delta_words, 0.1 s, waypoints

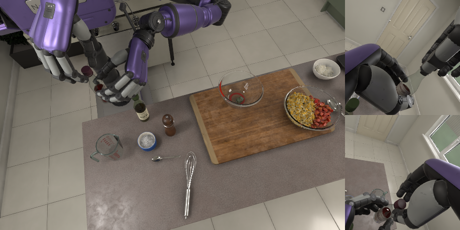R -348 535 476, 0 100 0, -40 0 -92, 39, tips 26 50 218, 37 115 220, 7 115 219, -22 115 213, -48 119 191. L -342 648 481, -87 31 -39, -41 0 91, 45, tips 26 -45 218, 36 -115 219, 7 -116 219, -22 -111 212, -48 -114 191. Camera 990, -8 88 47, 100 9 0

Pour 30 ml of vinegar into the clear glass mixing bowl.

R right 3 away 2 tipaway 0 close 30t500511500i500487500m500488500r500488500l500488500 L left 1 close 14t503474494i500514497m500508498r500502499l500500500
